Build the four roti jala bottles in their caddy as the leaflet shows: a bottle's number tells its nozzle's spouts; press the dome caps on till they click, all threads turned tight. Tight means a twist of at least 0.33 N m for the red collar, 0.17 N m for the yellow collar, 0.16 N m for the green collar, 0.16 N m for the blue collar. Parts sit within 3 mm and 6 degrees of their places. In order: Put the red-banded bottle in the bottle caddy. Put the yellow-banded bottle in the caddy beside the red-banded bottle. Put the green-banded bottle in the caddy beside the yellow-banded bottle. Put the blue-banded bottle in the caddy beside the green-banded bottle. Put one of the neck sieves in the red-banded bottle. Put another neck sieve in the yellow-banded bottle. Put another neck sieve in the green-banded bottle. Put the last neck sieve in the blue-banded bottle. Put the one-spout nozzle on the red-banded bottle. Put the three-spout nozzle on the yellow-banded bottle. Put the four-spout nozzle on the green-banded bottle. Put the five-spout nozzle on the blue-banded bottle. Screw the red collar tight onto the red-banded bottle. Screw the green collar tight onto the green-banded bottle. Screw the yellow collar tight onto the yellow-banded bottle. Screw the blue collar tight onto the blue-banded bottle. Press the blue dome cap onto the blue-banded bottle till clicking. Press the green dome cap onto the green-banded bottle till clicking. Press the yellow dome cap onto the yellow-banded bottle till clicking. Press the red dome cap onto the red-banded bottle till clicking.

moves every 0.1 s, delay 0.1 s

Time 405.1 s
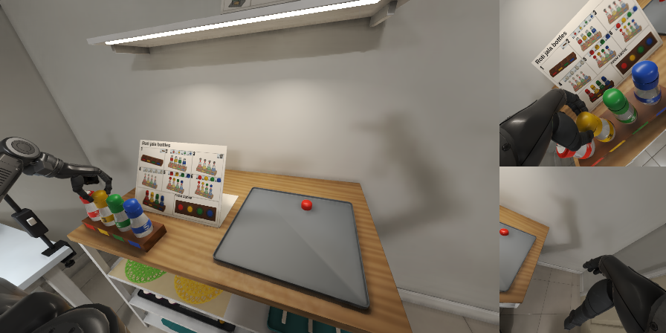C529 R594526278500600500563500578096t515488623i521606624m504606625r487607622l472604602e615526210 L362587372500600501452500412033t515478624i524430625m506430624r490458556l478458551e378556285

Lt500501500i500499500m500499500
Lt500501500i500498500m500498500
L501499500t500501500i500498500m500498500
L501497500t500506500i500494500m500494500r500501501l500501501
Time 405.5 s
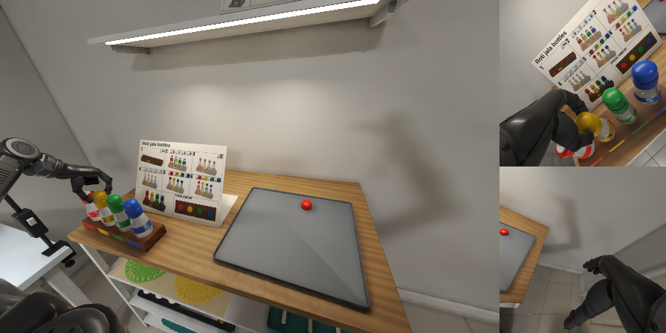C529 R594526278500600500563500578096t515488623i521606624m504606625r487607622l472604602e615526210 L362587372500600500452500412038t515481624i524428625m506428624r490458556l478458551e378557285

L501487500t500508500i500492501m500491501r500503503l500502504
L502475499t500505500i500494500m500494501r500501506l500501503
L508460498i500497500r500501505l501502503
L516453496500499500500t500501500i500498500m500499500l501501504
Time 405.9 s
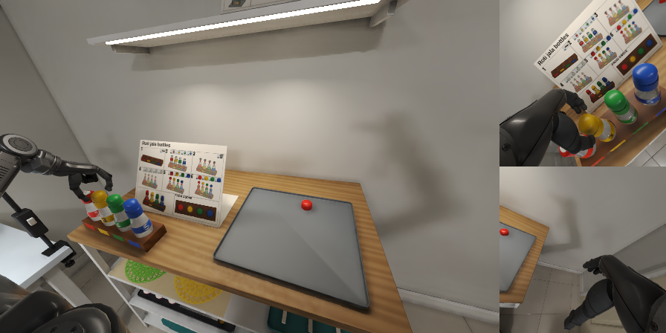C529 R594526278500600500563500578096t515488623i521606624m504606625r487607622l472604602e615526210 L362583372500600500452500412052t515488624i524421626m506420625r490460560l478460554e378555286

L533461492i500498500m500498500r500500502
L548477487500498500500i500498500r500500502l500499503
L558492485500498500500r500500502l500500502
L560500485500497500500r500500502
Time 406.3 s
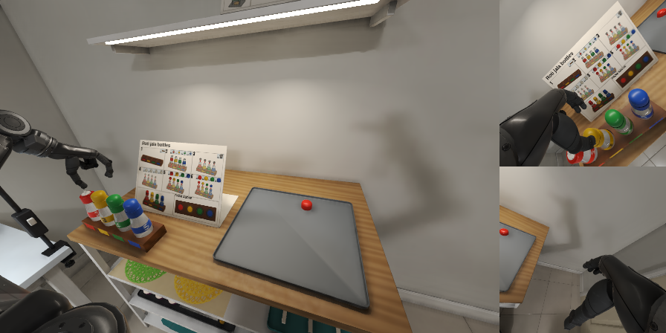C529 R594526278500600500563500578096t515488623i521606624m504606625r487607622l472604602e615526210 L372569370499600500453500412055t515488624i524418625m506418625r490460564l479461558e378552282

L562504487500497499500r500500502
L563505488500497499500
L563505490500498499500
L563505492500498500500
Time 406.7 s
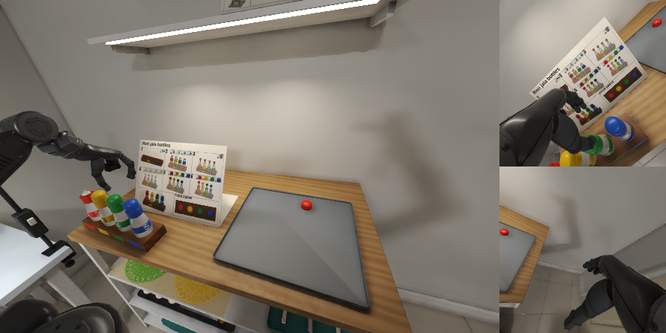C529 R593526278500600500563500578096t515488623i521606624m504606625r487607622l472604602e615526210 L395570365499600501456500410056t515488624i524418625m506418625r490460566l478461560e376552274

L563505494500498499500
L562505496500497499500
L563505498500497499500
L563505499500497500500
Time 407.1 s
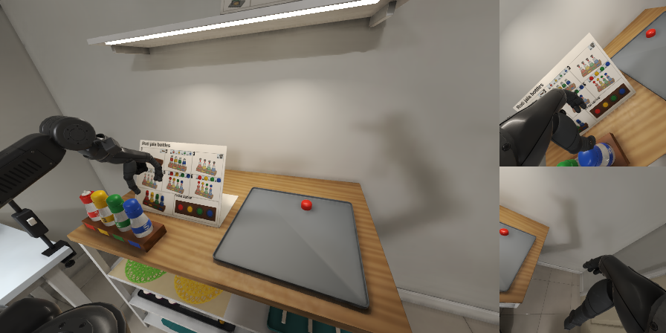C529 R593526279500600500563500578096t515488623i521606624m504606625r487607622l472604602e615526210 L418572363500600501459500409056t515488624i524418625m506418625r490460566l478461560e376550276

L563504501500498500500e511500537
L563504502500497500500e515504544
L563504505
L563505506500497499500
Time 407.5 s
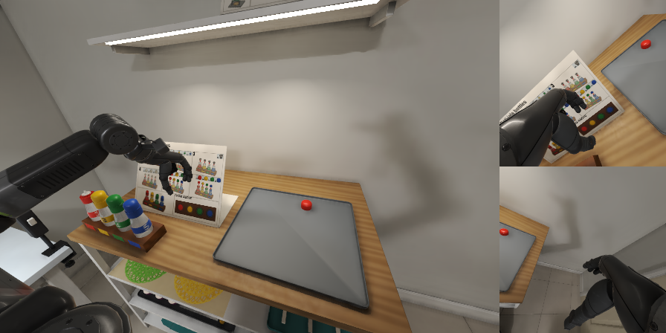C529 R593526279500600500563500578096t515488623i521606624m504606625r487607622l472604602e615526210 L442574363499600500463500407056t515488624i524418625m506418625r490460566l478461560e380550288

L562505508500497499500
L561505509500497500500
L561504511500498500500
L562504512500498500500
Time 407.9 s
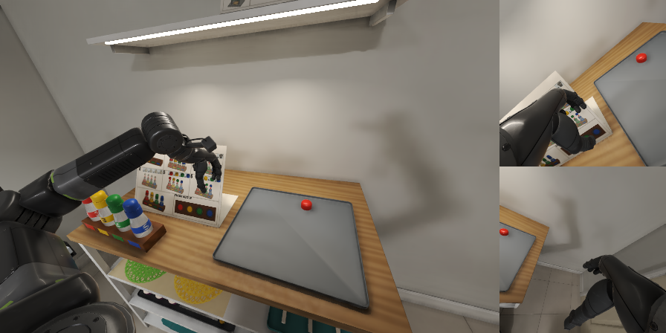C529 R593526279500600500563500578096t515488623i521606624m504606625r487607622l472604602e615526210 L465577366500600500466500406056t515488624i524418625m506418625r490460566l478461560e391555310

L560504513501497500500
L560504513501497500500e559516541
L560504514501497500500e559511534
L560503514501498500500
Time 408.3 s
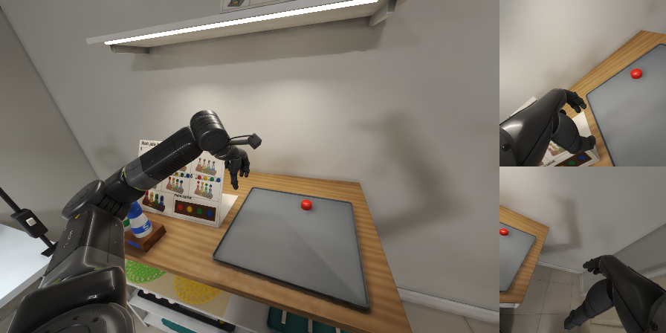C529 R593526279500600500563500578096t515488623i521606624m504606625r487607622l472604602e615526210 L488579372500600500470500405056t515488624i524418625m506418625r490460566l478461560e412564329

L560504514501498500500
L560504514501497500500
L559505514500497500500
L559505514501497500500
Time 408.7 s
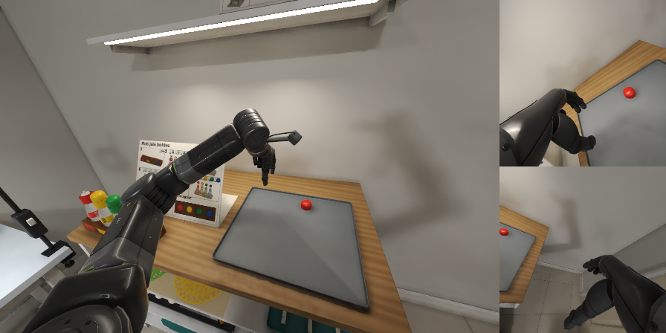C529 R593526279500600500563500578096t515488623i521606624m504606625r487607622l472604602e614526210 L511581378500600500473500404056t515488624i524418625m506418625r490460566l478461560e435567338

L559510514501498500500
L556516514501498500500
L550528512501498499500e544505498
L542538511501498499500
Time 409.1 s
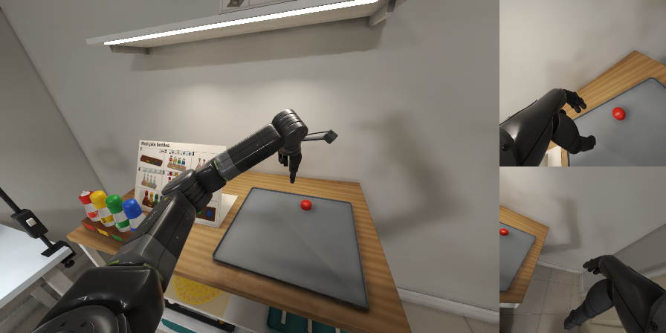C529 R593526278500600500563500578096t515488623i521606624m504606625r487607622l472604602e614526210 L533585384499600500476499403056t515488624i524418625m506418625r490460566l478461560e457567341

L529548507
L517551505
L507545502
L502533501
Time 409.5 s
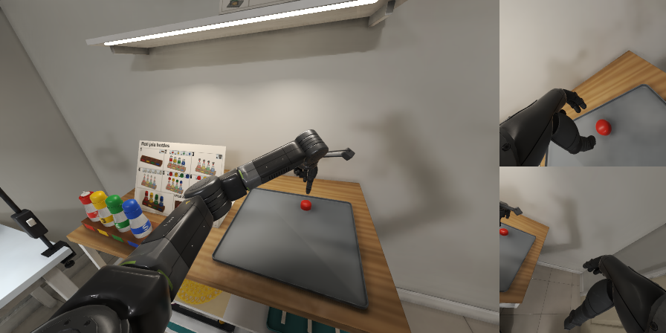C529 R593526278500600500563500578096t515488623i521606624m504606625r487607622l472604602e614526210 L546601387499600500478500402056t515488624i524418625m506418625r490460566l478461560e467573339

L500517499
hold
L499499499500499500500
hold
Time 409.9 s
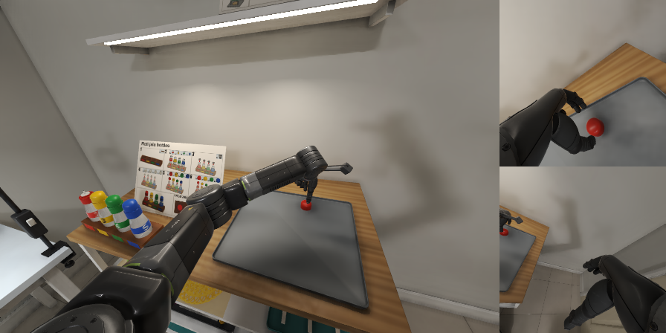C529 R593526278500600500563500578096t515488623i521606624m504606625r487607622l472604602e614526209 L547611388500600500478500402056t515488624i524418625m506418625r490460566l478461560e467577339

hold
hold
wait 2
L498499499
hold
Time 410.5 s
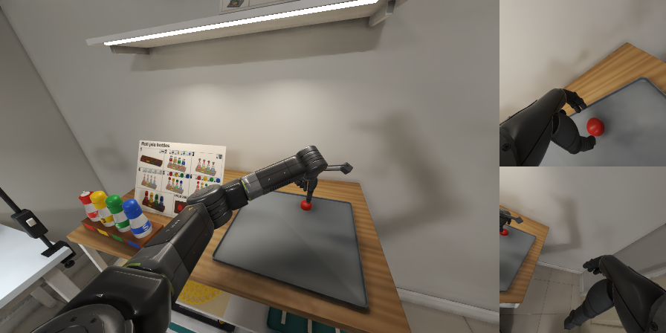C529 R593526278500600500563500578096t515488623i521606624m504606625r487607622l472604602e614526210 L546610388499600500479500402056t515488624i524418625m506418625r490460566l478461560e467577339

hold
hold
L499509498500500499500
L498520498
L498528498
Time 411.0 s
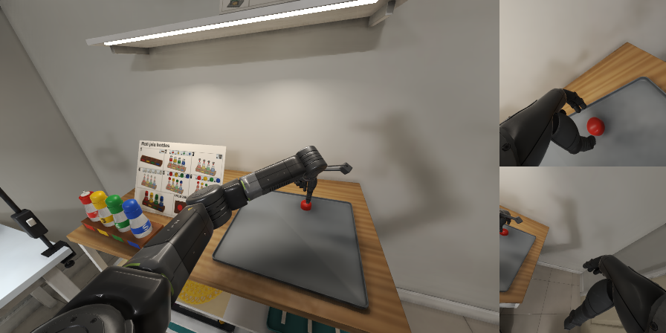C529 R593526278500600500563500578096t515488623i521606624m504606625r487607622l472604602e614526210 L546611388500600500479500402056t515488624i524418625m506418625r490460566l478461560e467578339

L498526500e497509498
L499517500
hold
hold
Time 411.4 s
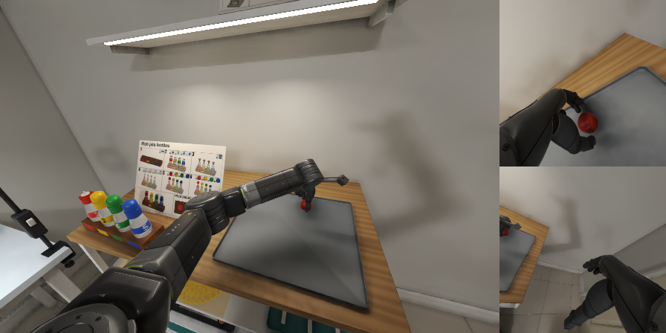C529 R593526278500600500563500578096t515488623i521606624m504606625r487607622l472604602e614526209 L546621387500600500479500402056t515488624i524418625m506418625r490460566l478461560e465582338

Lt500497500i500503500m500503500
Lt500491500i500508500m500509500
Lt500488500i500512500m500512500
Lt500489500i500512500m500512500
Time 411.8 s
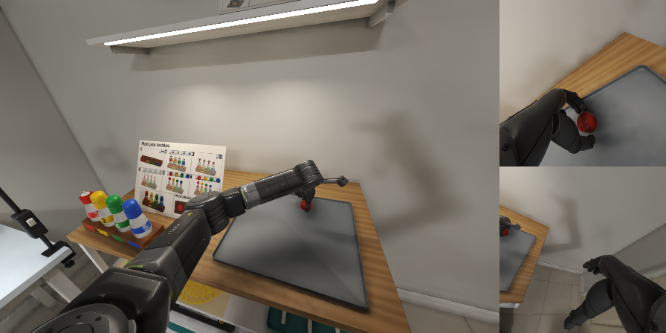C529 R593526278500600500563500578096t515488623i521606624m504606625r487607622l472604602e614526210 L546622387500600500479500402049t515485624i524421625m506422625r490460566l478461560e465582338

Lt500490500i500512500m500512500
Lt501490498i499504499m500504498r500500499l501500499
Lt503476493i498507497m500508495r500500497l501500497
Lt504466488i498512495m500512493
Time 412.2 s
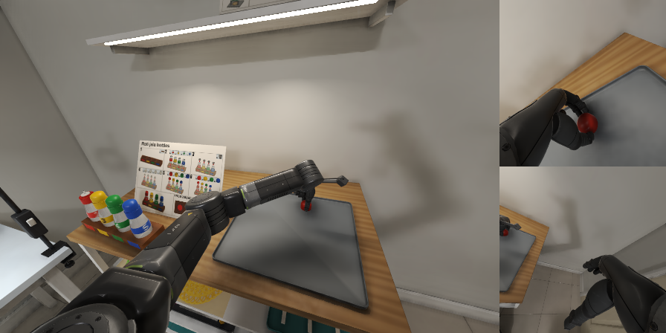C529 R593526278500600500563500578096t515488623i521606624m504606625r487607622l472604602e614526210 L546621387500600500479500402035t514481625i524431626m506430627r490460566l479461559e465582338

Lt503469489m500514494r500500497l501500497
Lt503469489i498518495m499518494r500500497
Lr500500497l501499498
Lr500500497l500500498
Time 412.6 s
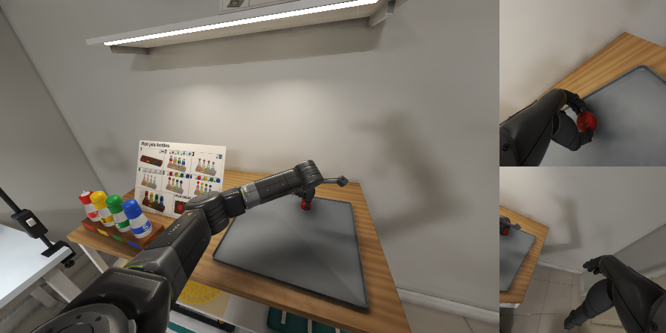C529 R593526278500600500563500578096t515488623i521606624m504606625r487607622l472604602e614526210 L546622387500600500479500402033t515477624i525429625m506428625r490460562l479461556e465582338

hold
Lr500499497l500500498
L499493499
L499482499
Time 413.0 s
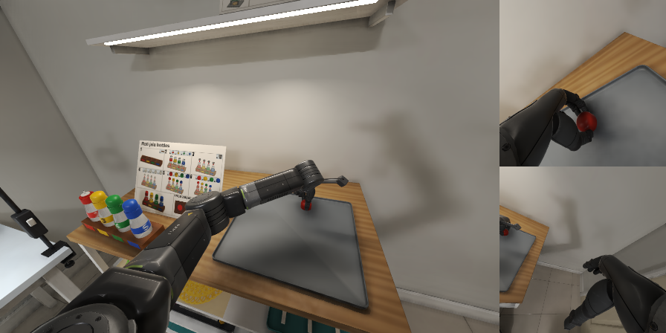C529 R593526278500600500563500578096t515488623i521606624m504606625r487607622l472604602e614526210 L546621387500600500479500402033t515477624i525429625m505429625r490460558l479461553e465582338

L496467498r500499499l500499499
L489455495500499500500
L477453491500497500500
L462460486500495500500r499499499l500499499
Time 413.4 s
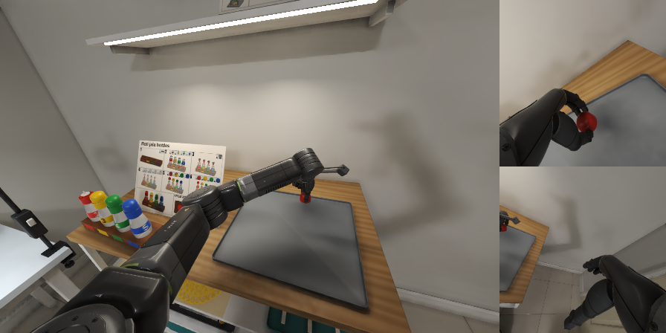C529 R593526278500600500563500578096t515488623i521606624m504606625r487607622l472604602e614526209 L543609386500600500479500402033t515477624i525429625m505429625r490459557l479460552e464578339

L450471483500493500500e458490504
L444479481499492500500
L442483481499492500500
L442485482499492501500
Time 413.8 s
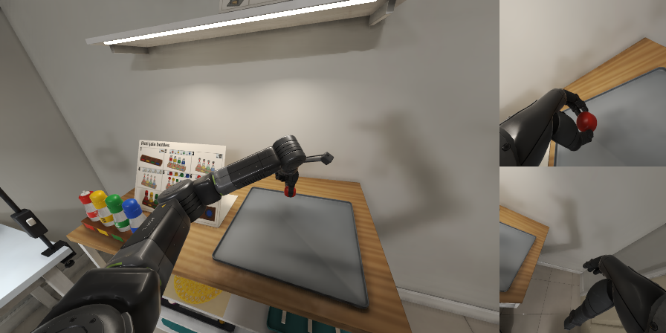C529 R593526278500600500563500578096t515488623i521606624m504606625r487607622l472604602e614526210 L525598380501600501488501401033t515477624i525429625m505429625r490458556l478459551e450574340

L441486483499492501500
L442486484499492501500
L440486486500492500500
L440486487500492500500
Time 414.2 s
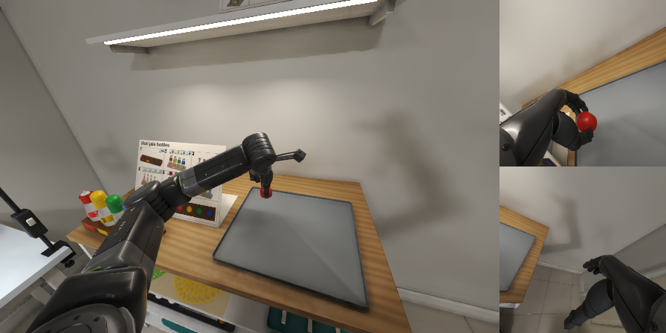C529 R593526278500600500563500578096t515488623i521606624m504606625r487607622l472604602e614526210 L503593374501600501499501400033t515477624i525429625m505429625r490458556l478459551e431572337

L440486489499491501500e450482479
L440486490499491501500
L440486491499492500500
L439487492500492500500
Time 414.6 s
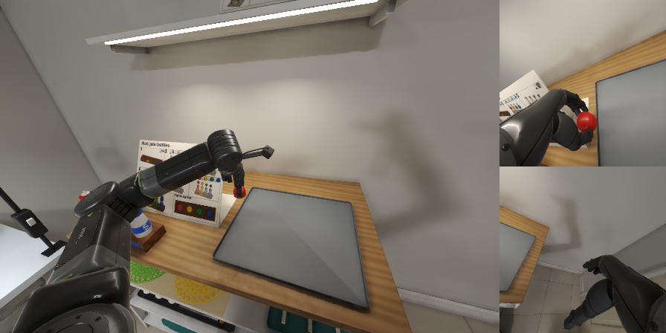C529 R593526279500600500563500578096t515488623i521606624m504606625r487607622l472604602e615526210 L481588370501600501510501400033t515477624i525429625m505429625r490458556l478459551e412566329

L440487494500492500500
L440487496500491501500
L439487497499492501500
L440488498499492500500
